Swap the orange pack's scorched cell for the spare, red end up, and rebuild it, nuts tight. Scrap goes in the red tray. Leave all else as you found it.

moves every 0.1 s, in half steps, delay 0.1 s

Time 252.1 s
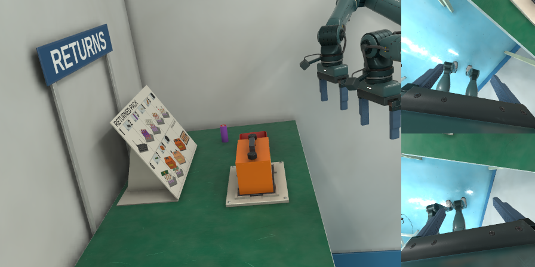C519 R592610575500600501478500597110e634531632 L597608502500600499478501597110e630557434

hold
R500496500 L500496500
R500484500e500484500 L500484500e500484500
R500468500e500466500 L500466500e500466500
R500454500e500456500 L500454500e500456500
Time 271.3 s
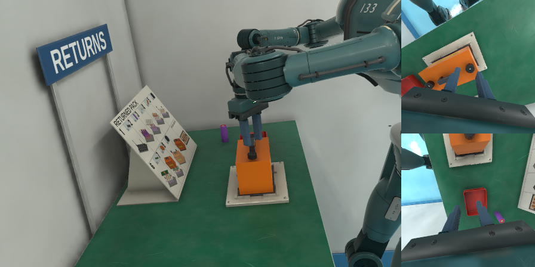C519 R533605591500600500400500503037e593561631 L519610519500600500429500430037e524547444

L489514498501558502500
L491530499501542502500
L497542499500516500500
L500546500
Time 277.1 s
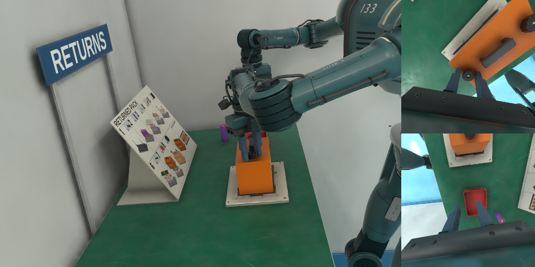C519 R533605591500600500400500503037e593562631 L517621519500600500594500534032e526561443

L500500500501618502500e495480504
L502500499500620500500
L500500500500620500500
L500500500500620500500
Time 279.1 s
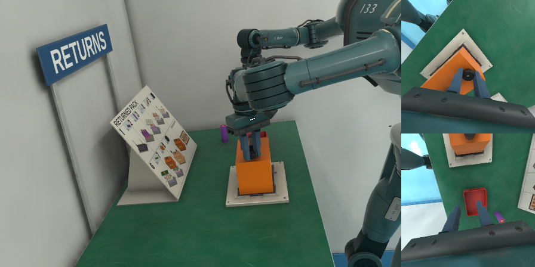C519 R533605591500600500400500503037e593562631 L517621519500600500412500453025e524552444

L500500500499452498500
L500500500500406500490
L500500500500384500500
L500500500499382498500e501508497
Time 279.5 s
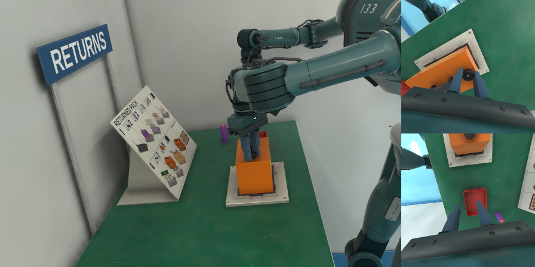C519 R533605591500600500400500503037e593562631 L517621519500600500426500432024e525553444

L500500500499382498500
L500500500499380498500
L500500500499380498500
L500500500499380498500e502508499
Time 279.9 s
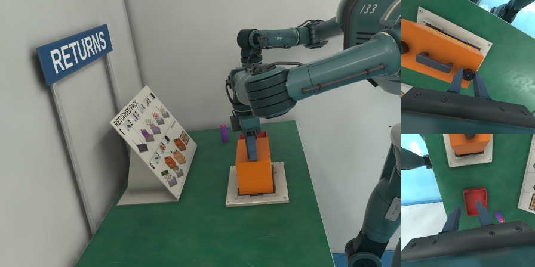C519 R533605591500600500400500503037e593562631 L517621519500600500517500402024e525555444

L500500500499380498500
L500500500499380498500
L500500500499380498500
L500500500499380498500
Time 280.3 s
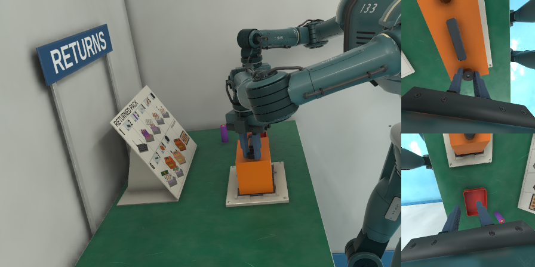C519 R533605591500600500400500503037e593561631 L517621519500600500588500452024e525558443

L500500500499382498500e502508499
L500500500499380498500
L498500501499380498500
L498498501501380497500
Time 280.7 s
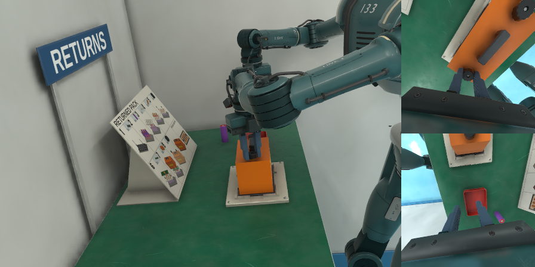C519 R533605591500600500400500503037e593562631 L517621519499600500592501538024e526561443

L498498501501380497500
L498500501501380497500
L498500501501380497500e506516498
L498498501502382499500
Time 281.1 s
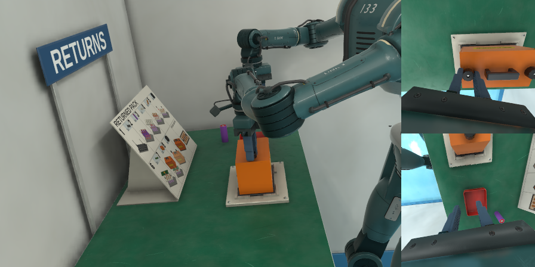C519 R533605591500600500400500503037e593562631 L518621519500600500527500596024e528566444

L498498501502380499500
L498498501502380499500
L497498499502380499500e509522501
L497498499500388500500
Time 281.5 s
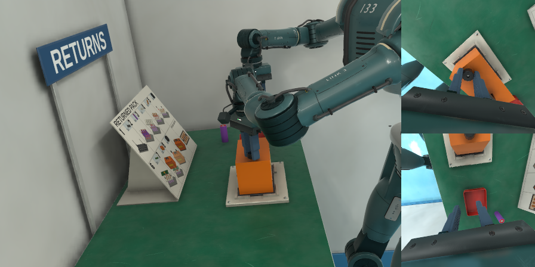C519 R533605591500600500400500503037e593561631 L518621519500600500442500582024e529570444

L497498499500430500500
hold
hold
L497498499500500500500
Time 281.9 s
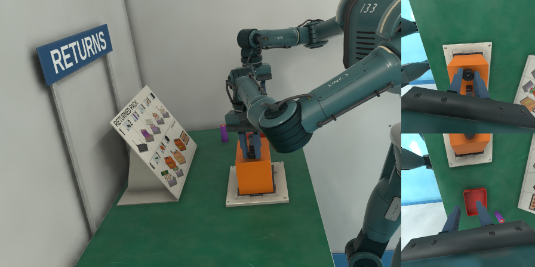C519 R533605591500600500400500503037e593561631 L518621519500600500409500541024e531573444

hold
L497498499500510500510
L497498499500550500509
L500500500500594500500e488474496
L503502501500616500500
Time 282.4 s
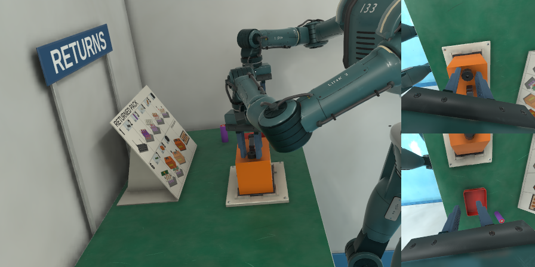C519 R533605590500600500400500503037e593561631 L517620519500600500416500554033e530572444

L503500501500620500500
L500500500500620500500
L500500500501620502500e492476496
L500500500501620502500
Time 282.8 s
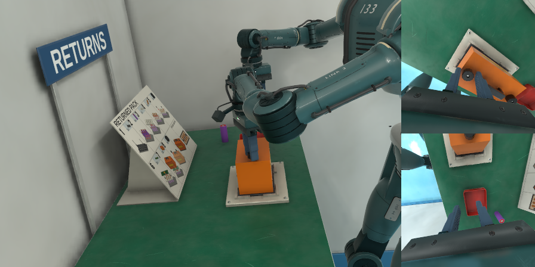C519 R533605591500600500400500503037e593562631 L517620519500600500488500599033e528567444

L500500500500620500500
L500500500500618500500
L500500500500618500500e494480502
L502500499500620500500
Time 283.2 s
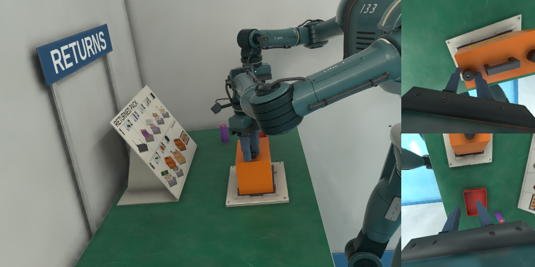C519 R533605591500600500400500503037e593562631 L517620519500600500570500571033e527563443

L500500500500620500500
L500500500501618502500
L500500500501620502500e496480499
L502500499500620500500
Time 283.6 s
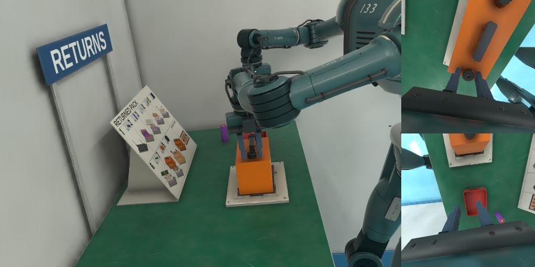C519 R533605591500600500400500503037e593561631 L517620519500600500600500490033e526560443

L500500500500620500500
L501500502502618499500
L500500500503620501500e496484501
L500500500501620502500
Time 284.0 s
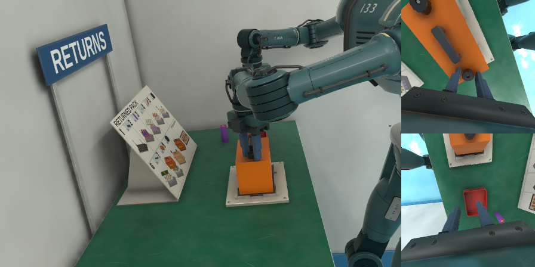C519 R533605591500600500400500503037e593561631 L517620519500600500554500416033e525557444

L500500500501620502500
L500500500500618500500
L500500500500618500500
L500500500501620502500e498486501
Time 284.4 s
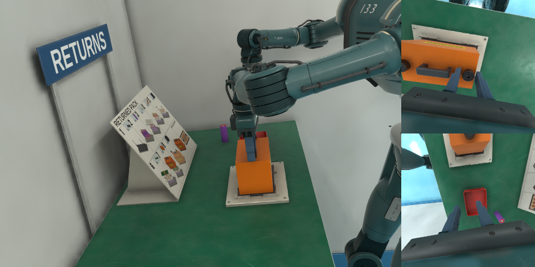C519 R533605591500600500400500503037e593562631 L517621519500600500468500405033e525554444

L500500500501612502500
L500500500500570500500
hold
hold
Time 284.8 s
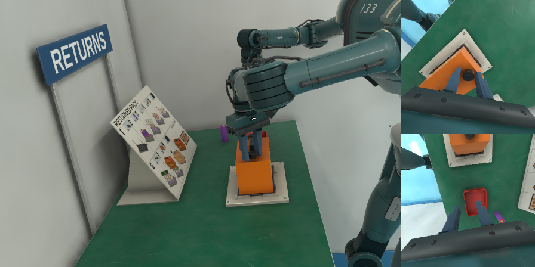C519 R533605591500600500400500503037e593561631 L517621519500600500412500452033e524552444

hold
L500498500500500500484
hold
L500500500
hold
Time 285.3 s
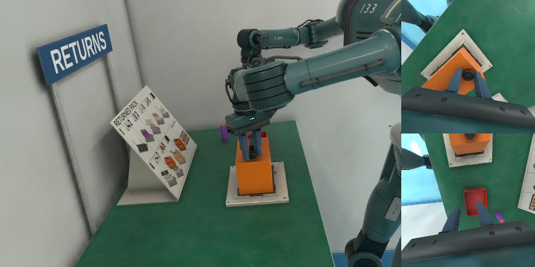C519 R533605591500600500400500503037e593562631 L517620519500600500412500453026e524552444

hold
hold
L500500500500472500490
L500500500500426500500
L500500500500394500500e501506497
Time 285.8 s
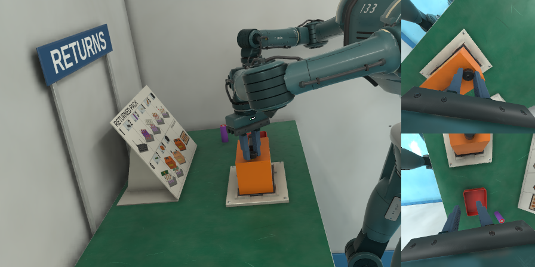C519 R533605591500600500400500503037e593562631 L517620519500600500416500446025e524552444

L500500500499382498500
L500500500499380498500
L500500500499380498500e501508497
L500500500499380498500
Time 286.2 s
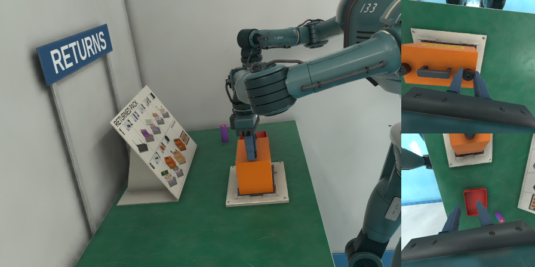C519 R533605591500600500400500503037e593561631 L517620519500600500484500401025e525554444

L500500500499380498500
L500500500499380498500
L500500500499380498500e502510499
L500500500499380498500
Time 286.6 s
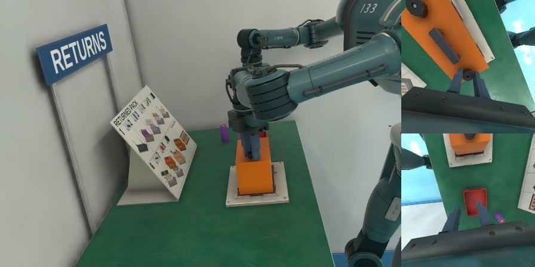C519 R533605591500600500400500503037e593561631 L517620519500600500567500426025e525557443

L500500500499382498500
L500500500501380497500
L500500500501380497500e503512497
L500500500501380497500
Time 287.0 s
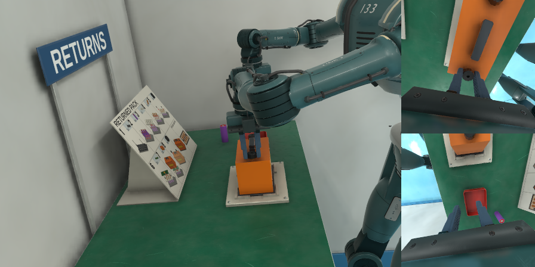C519 R533605591500600500400500503037e593562631 L517620519499600500600501506025e526560443

L500500500501380497500
L500500500501382497500
L500500500501382497500
L498500501501380497500e504516501
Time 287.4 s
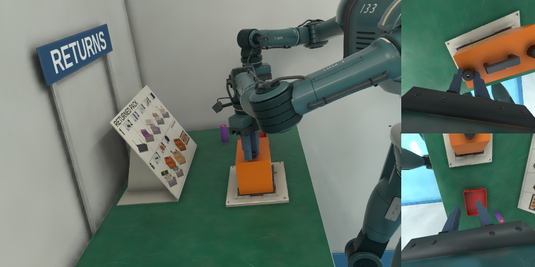C519 R533605591500600500400500503037e593562631 L517620519499600500558501582025e527563443

L498500501501380497500
L498500501501380497500
L498500501502380499500
L498500501502380499500e508518497
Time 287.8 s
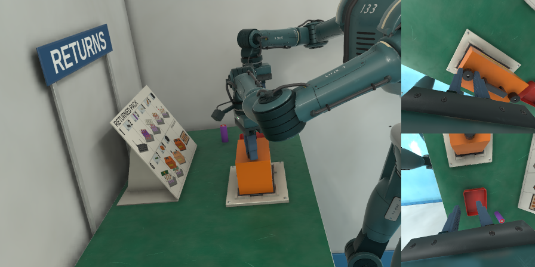C519 R533605591500600500400500503037e593562631 L518620519500600499472501596025e528568444

L498500501502380499500
L497500499502408499500
L497500499502456499500
hold
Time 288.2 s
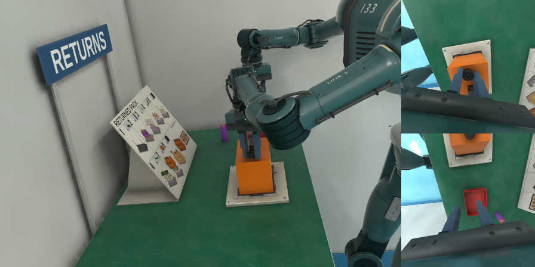C519 R533605591500600500400500503037e593561631 L518620519500600500411500545025e530572444

hold
L500500500500500500500
hold
hold
hold
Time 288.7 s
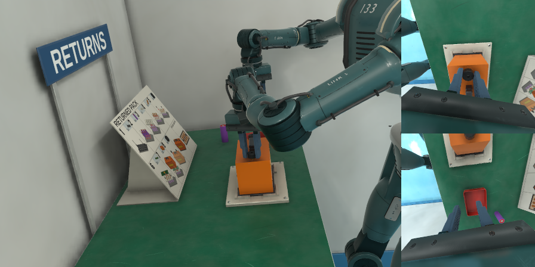C519 R533605591500600500400500503037e593562631 L518620519500600500408500540025e530572444

L500500500500550500510
L498500501501600502508
L498500501501618502500
L500500500500620500500e490472495
